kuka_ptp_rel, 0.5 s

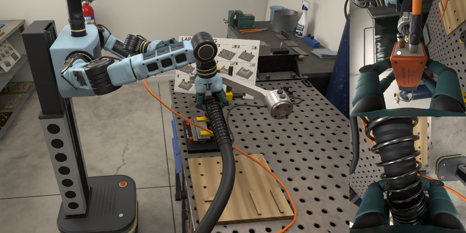R joints 128 61 -115 63 -73 96 10, 536 -482 267, 18 10 -98, -97 17 -16, 0, tips 18 -9 125, 19 2 125, -19 7 126, -19 -4 124. L joints 59 -9 -64 110 -8 -75 43, 460 -213 345, 82 -58 -5, 3 14 -99, 43, tips 19 31 130, 19 -29 131, -19 -29 131, -19 31 131. Torso joints 674. Base. Camera 338 -1333 777, 8 85 -53, 100 -10 -1

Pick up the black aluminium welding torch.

R: PTP_REL {A1 1.78, A2 -0.43, A3 -1.47, A4 1.74, A5 -2.37, A6 0.08, A7 0.36}
L: PTP_REL {A1 -1.95, A2 -2.91, A3 2.99, A4 -0.33, A5 2.71, A6 -3.68, A7 2.85}
L: GRIP(28.3)
L: SET_thumb({thumb_x 0.0, thumb_y -1.2, thumb_z -0.8})
L: SET_index({index_x 0.0, index_y 1.8, index_z -1.1})
L: SET_middle({middle_x 0.0, middle_y 1.8, middle_z -1.2})
L: SET_ring({ring_x 0.0, ring_y -1.6, ring_z -1.1})
SET_torso({t1 -3.4})
